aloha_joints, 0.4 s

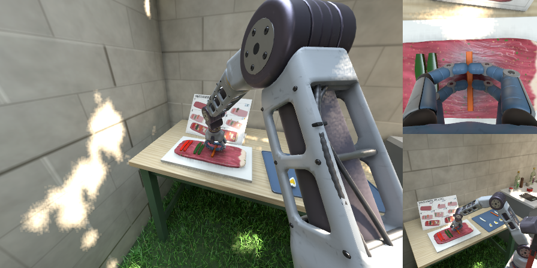R joints -11 31 96 -20 35 137, 963 79 49, 34 -14 -93, -36 -93 0, 0, tips 18 -10 128, 18 5 127, -18 11 131, -18 -12 131. Torso joints 309. Base. Camera 333 186 460, 89 -4 -46, -4 -100 0
[-0.197, 0.547, 1.682, -0.352, 0.619, 2.393, 0.00, 0.018, -0.010, 0.128, 0.018, 0.005, 0.127, -0.018, 0.011, 0.131, -0.018, -0.012, 0.131, 0.309, 0.000, 0.000, 0.000]

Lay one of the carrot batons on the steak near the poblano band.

[-0.197, 0.547, 1.682, -0.352, 0.619, 2.392, 0.13, 0.018, -0.017, 0.130, 0.018, 0.017, 0.130, -0.018, 0.017, 0.131, -0.018, -0.017, 0.131, 0.309, 0.000, 0.000, 0.000]
